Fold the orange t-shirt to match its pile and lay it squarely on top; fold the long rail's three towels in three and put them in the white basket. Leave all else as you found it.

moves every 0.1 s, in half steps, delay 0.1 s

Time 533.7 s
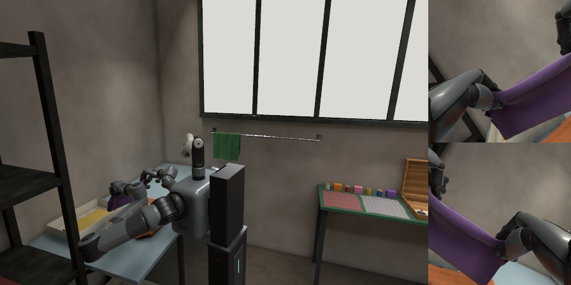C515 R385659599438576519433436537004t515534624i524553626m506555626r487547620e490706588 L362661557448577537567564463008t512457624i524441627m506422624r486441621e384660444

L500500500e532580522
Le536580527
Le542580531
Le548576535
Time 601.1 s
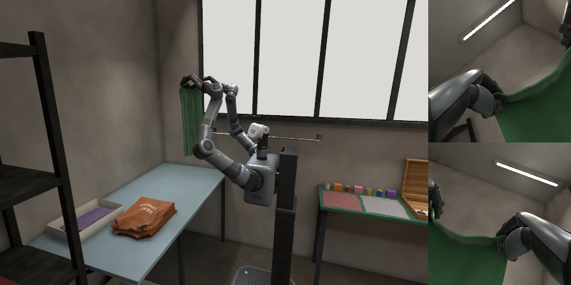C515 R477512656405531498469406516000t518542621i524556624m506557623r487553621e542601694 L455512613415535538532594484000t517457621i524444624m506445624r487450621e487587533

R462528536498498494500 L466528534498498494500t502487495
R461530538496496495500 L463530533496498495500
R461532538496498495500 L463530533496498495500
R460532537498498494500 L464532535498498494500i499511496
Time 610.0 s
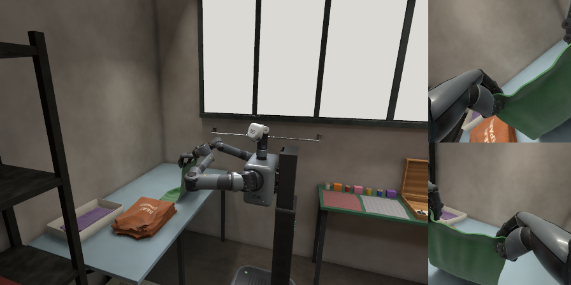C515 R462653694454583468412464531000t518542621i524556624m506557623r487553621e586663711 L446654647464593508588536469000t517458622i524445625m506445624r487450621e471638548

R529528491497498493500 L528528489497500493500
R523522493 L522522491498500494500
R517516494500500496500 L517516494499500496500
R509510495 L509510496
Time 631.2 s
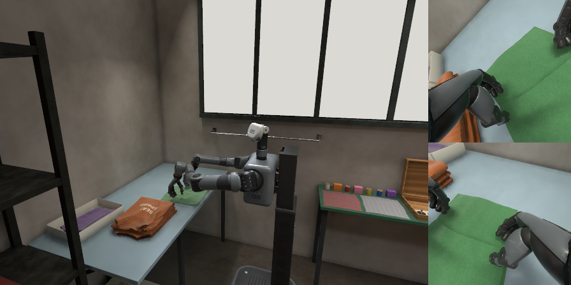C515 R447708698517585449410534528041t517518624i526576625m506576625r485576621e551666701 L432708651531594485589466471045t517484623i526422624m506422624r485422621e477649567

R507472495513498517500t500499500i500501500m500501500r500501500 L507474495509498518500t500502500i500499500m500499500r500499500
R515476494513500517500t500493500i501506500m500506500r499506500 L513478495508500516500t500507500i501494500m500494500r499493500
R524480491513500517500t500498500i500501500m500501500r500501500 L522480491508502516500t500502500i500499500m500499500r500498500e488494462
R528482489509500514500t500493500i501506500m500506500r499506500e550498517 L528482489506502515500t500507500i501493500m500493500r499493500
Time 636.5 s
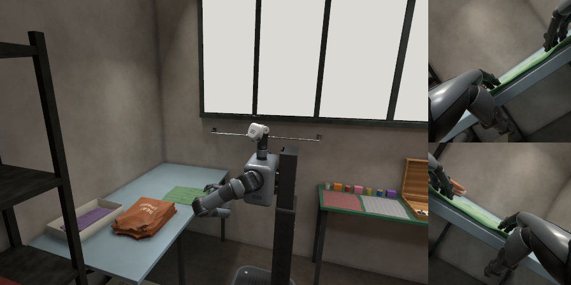C515 R489726682434575508429434525085t516496624i528597625m506598625r483598621e624701652 L475728637440575528571566475086t517504623i528402625m506401624r483402621e482675543

R513512495507500523500t500502500m500499500r500496500 L511514496508500521500t500495501i500504501m500502501r501506500
R513512495507502523500t500507501i500497501m500498500 L509510496508500521500t500499500i500503500m500503500r500502500
R511510496509502522500t500501499i500499499r500499500 L509508496507500523500t500497501i500504501r501506500
R507508497509500522500t500502500i500499500m500498500r500497500 L507506497507500523500t500493501i500506501m500504500
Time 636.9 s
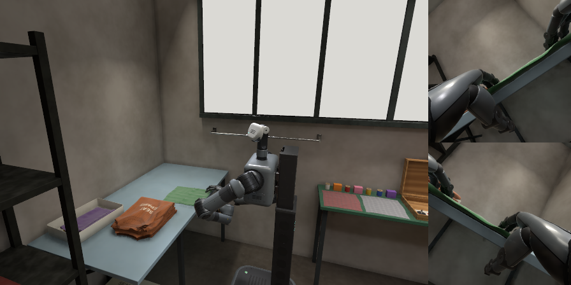C515 R492728681422561512442421521080t517499624i528596625m506596625r483595621e618703629 L476730636428562533558579479081t517500624i528403625m506402625r483404621e486680546

R504508499507500523500t500496499i500502499m500498500r500498500 L504504499509500522500t500499499i500504500m500504500r500502500
R500506500507500523500t500502500i500497500m500496500r500497500 L502504499508500521500t500498500i500503500m500502500r500503500
R500504500508500521500i500498500m500499500r500496500 L500504500507500519500t500504499i500500499m500502500r500501500
R500502500506500517500t500509500i500495500m500498500 L500502500507500519500t500501500i500501500r500504500
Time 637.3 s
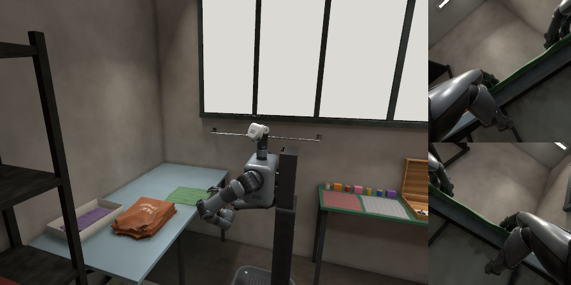C515 R493729680412545516457411515078t517500624i528595625m506594624r483593621e611704621 L477730636419546536544589484075t517498624i528407625m506406624r483407621e489683549

R500502500504500516500t500501500m500497500r500498500 L501502502506500515500t500494500i500504500m500502500r500504500
R500502500502500512500t500502500i500498500m500498500r500496500 L500502500504500509500t500499499i500503500m500503500r500501500
R502500499500500500500t500509500i500494500m500495500r500495500 L500500500500500500500t500497500i500503500m500502500r500503500
Rt501518499i499490500m500493499 Lt500490500i499508500m500505500r500505500
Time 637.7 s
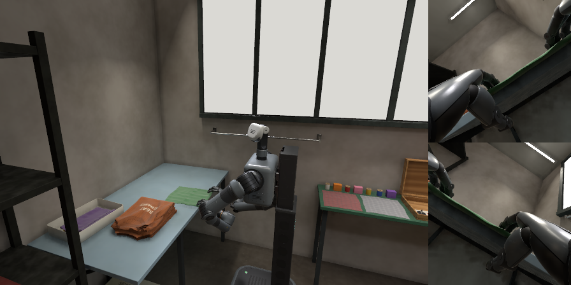C515 R493729681409538517464408512070t517504624i528591625m506591624r484590621e609705620 L477730636415538537536592487070t517495624i528409625m506408624r484411621e491685551

Rt501517499i499490500m500493500r500496500 Lt501481500i499512500m500507500r501506500
Rt501515498i499489500m500491500r501493500 Lt501481499i499513500m500508500r501506500
Rt500512498i499487499m500489500r501489500 Lt501485498i499514499m500509499r501508500
Rt499486500i500501499m500499500r500499500 Lt499513500i500499500m500501500r500499500
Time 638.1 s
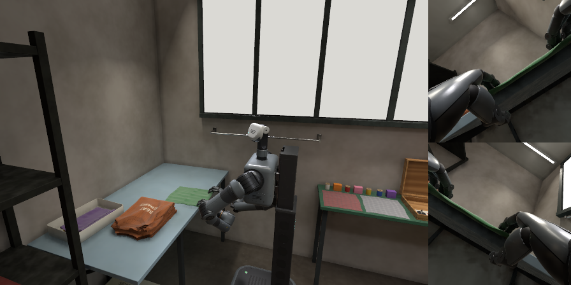C515 R493728680409537517464407512046t518522623i527584625m506586624r484586621e609705620 L477730636415537537535593488051t518481624i527414625m506413624r484414621e491685551

Rt499477501i501509499m500507500r499507500 Lt499520500i501494500m500496500r499494500
Rt499478501i501511500m500509500r499509500 Li501493500m500494500r499492500
Ri501508500m500507500r499507500 Lt500509500i500495500m500496500r499494500
Ri500502500 Lr500498500
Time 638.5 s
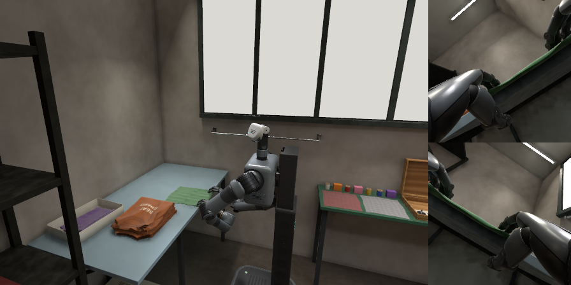C515 R493729680409537517464407512066t517507624i527590624m506590625r484590621e609705620 L477730636415538537535593487067t517493623i528410625m506410624r484410621e491685551

Ri500498500m500499500r500499500 Li500501500r500501500
Lr500502500
R500500500t500504500i500496500m500497500r500496500 L500500500t500496500i500504500m500503500r500503500
R498500501498496501500t500505500i499494500m500495500r500495500 L500498500t500495500i499506500m500505500r500505500
R499498503498494501500t500505500m500495500r500495500e512504525 L500498500501500502500m500505500e503506492
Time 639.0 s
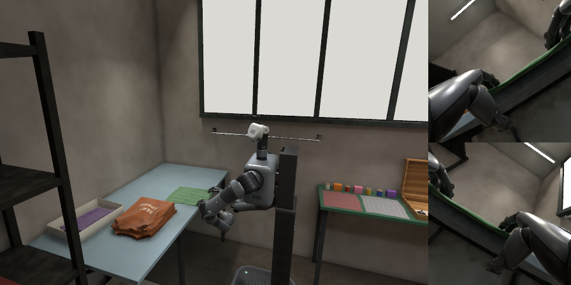C515 R493729680409538517464408512068t517505624i527589625m506591625r484590621e609705621 L477730636415538537536593487069t517495624i528410625m506409624r484410621e491685551

R499496503496494501500t500505500i499494500m500495500r500495500e516504530 L500498500t500496500i499506500m500505500r500505500e506510487
R501498502496494501500t500504500i499494500m500495500r500495500e513502527 L498498501t500496500i499506500m500505500r500505500e506508487
R499498503497492503500m500495500r500495500e511502528 L498496501t500496500m500505500e505506490
R499498503497492503500t500503500i500496500m500495500r500495500 Lt500496500i499505500m500505500r500505500e505506490
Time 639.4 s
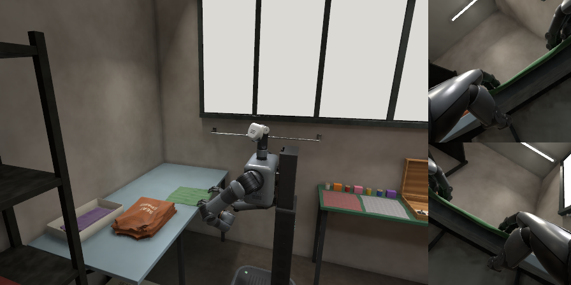C515 R493728681408537512465407512058t517510624i527584625m506586625r484586621e611706626 L477729636415537537535593488060t517490624i527415625m506414624r484415621e492687549

R499498503498492501500t500499500i500499500m500499500r501494500e511502528 L500498500501500502500m500505500
R499500503498494501500t500505500i500497500m500498500r501494500e513500527 Lt500496500m500502500r500506500e505508492
Rt500501500i500498500m500497500r500498500 L498498501t500499500m500502500r500502500
R500502500t500506500i500496500r501494500 Lt500496500i500503500r500505500
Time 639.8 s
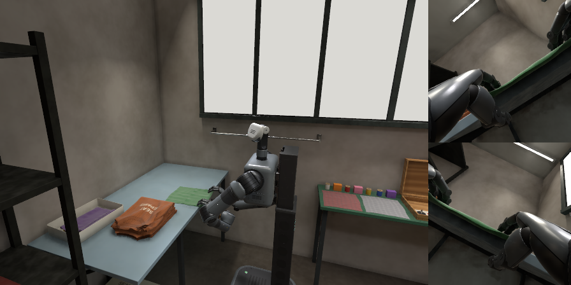C515 R492727681407535506466407512054t517512624i527582625m506583625r484582621e614706632 L477728636415536537534593488052t517486624i527418625m506418625r484419621e493688547

Rt501513498i499492499m500495499r501494500 Lt500489499i499507500m500504500
Rt500499500i500499500m500498499r500498500 L500502500t500498500i500502500m500501500r500503500
Ri500501500 Lt500504500m500502500r500499500
Ri500503500m500499500
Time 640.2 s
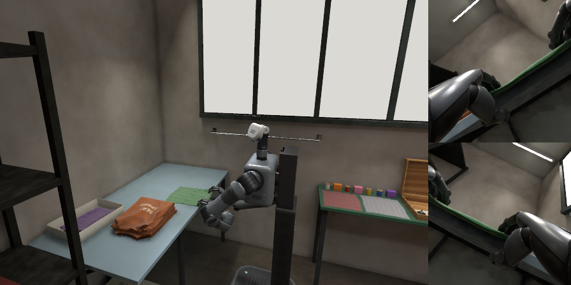C515 R492727681406535506466407512041t517521623i526578624m506580624r484580621e614706632 L477728636414536537534593488043t517479623i527420625m506419625r485421621e493688547

Lr500499499
R500502500t500502500i500497500m500496500r500496500 Lt500499500i500504500m500504500r500503499
R500498500t500504500i500498500m500499500r501494500 L500498500t500496500i500502500m500501500r500505500e502504493
R499496498t501510499i500495500m500498500e508498510 L500496500t500491499i500505499m500503499e505506490
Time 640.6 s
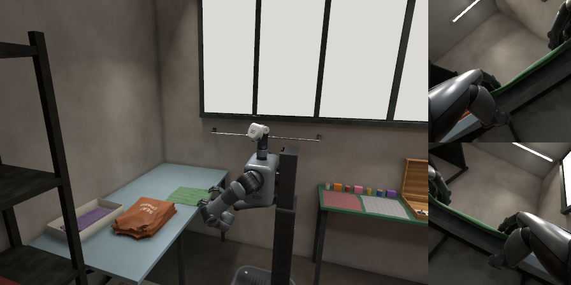C515 R493727681406535506466407512050t517514624i527580624m506581625r484581621e614706632 L477728636414536537534593488050t517486624i527419625m506419625r484420621e493688547

R499496498t500504500i500496500m500495500e509496514 L498496501t500496500i500505500m500505500r500504500e504504488
R500494500t500503500i500495500m500492500r500495500e508496510 L500494500t500497500m500508500r500505500e504504488
R500494500498500501500t499502500i500495500m500495500r500495500e508498510 L500494500t500498500i500504500m500505500r500505500e504506488
R500492500i500495500m500495500r500495500e508498510 L500492500t500497500i499507500m500505500r500505500e505504490
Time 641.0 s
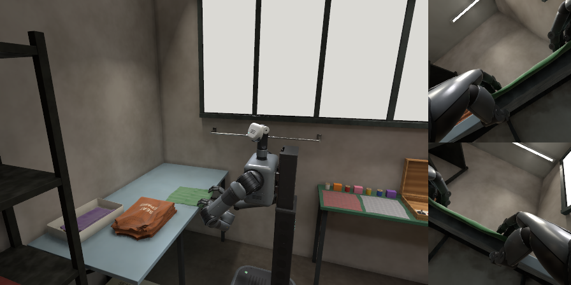C515 R492725681407535506466407512039t517520623i526575625m506576625r485577621e616705634 L477727636414536537534593488040t517480623i526424625m506423625r485424621e494689545

R500492500499500498500t500503500i500496500m500494500r500494500e510496509 L500492500i500505500m500506500r500505500e501500491
R500492500t500506500i500496500m500492500r501492500e510496509 L500492500499500498500t500494500i499507500m500508500r500506500
R502492499499500498500t500503500i500496500r501494500e512496508 L502494499t500497500r500505500
R504492499499500496500t500505500i499493500m500494499r501494500e512494510 L502492499499500498500t500494500i499508500m500506500r501506500
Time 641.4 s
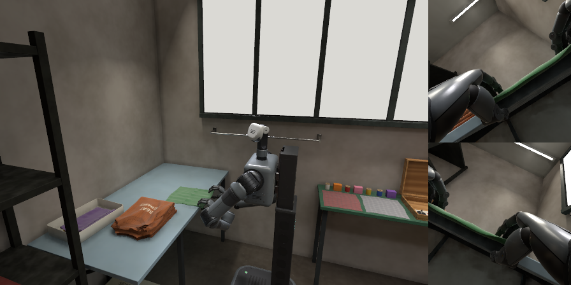C515 R492724681407536506465407513030t517524623i526570625m506570625r485570621e618705636 L477725636415537537535593488030t517476623i526430625m506430625r485430621e494690543

R504494499499500496500i500495500m500494499r501494499e512494510 L504492499499500496500t500497500i500505500m500506499r501506500
R504494499499500496500i500495500m500494499r501494499 L504494499t500497500i500505500m500506500r501506500
Rt500503500i500495500m500495500r500495500 Lt500497500i500504500m500505500
Rt500503500 Lt500496500
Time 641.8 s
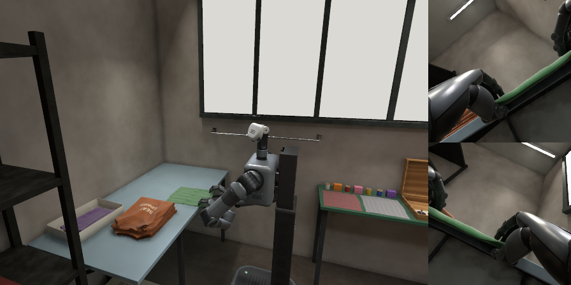C515 R493722681408538505463408513019t517528623i525564625m506563624r486564621e621703638 L477724636416539537537592487019t517472623i525436625m506436625r486437621e493689542

Rt500504500r500497500 Li500503500m500503499
Rt500504500i500497500m500496500r500496499 Lt500496500i500504499m500505499r500503499
Rt500504500i500497500m500496500r500495499 Lt500496500i500505499r500504499
Rt500504500i499495500m500494499r501493499 Lt500496500i499507499m500507499r501506500
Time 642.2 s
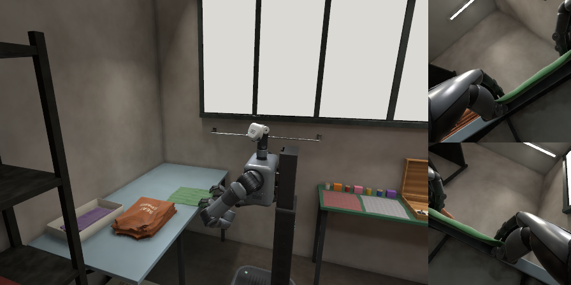C515 R493722680408538505463408513012t517532623i525560625m506561625r486562622e621703638 L477724636415539537536592487013t517468623i525439625m506438625r486439621e493689542

Rt500504500i499494500m500493499 L500502500499500498500t500496500m500507499
Rt500504500i499494500m500493499r500496499 Lt500496500i499506500m500502499r501506500
Rt500504500i499493499m500493499r500499499 Lt500495500i499507499r501507499
Rt500505500i499492498m500498498 Lt500495500i500503499r501508499
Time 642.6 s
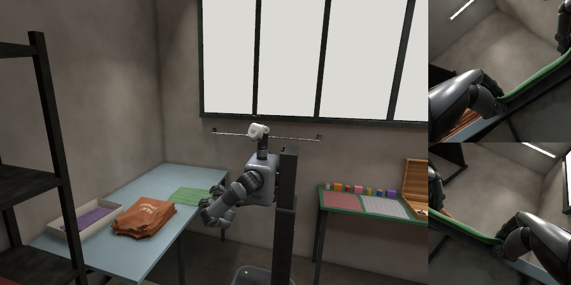C515 R493721680408538505463408513004t517536624i524556626m506558626r486559622e621703638 L478723636416539537537592487007t517464624i524442626m506441626r487443622e493689542

Rt500506500i500496499 Lt500494500r500503498
Lt500493499
Rt501510497i499491497m500493498r500498499 Lt500492499
Rt502517493i499485495m500490497r500497499 Lt500492498i499507498m500503499
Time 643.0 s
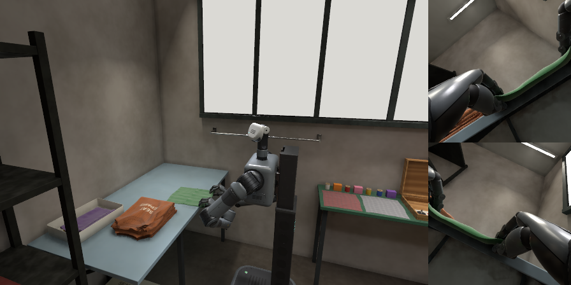C515 R493721680408538505463408513003t517538625i524556626m506559625r486560621e621703638 L478723636416539537537592487004t517461625i525441626m506440625r487443622e493689542

Rt502523490i498481493m500488496 Lt501484494i499512496m500506497
Lt503477490i499516494m500509496r500505498
Rr500497499 Lt503476490i499517494
hold
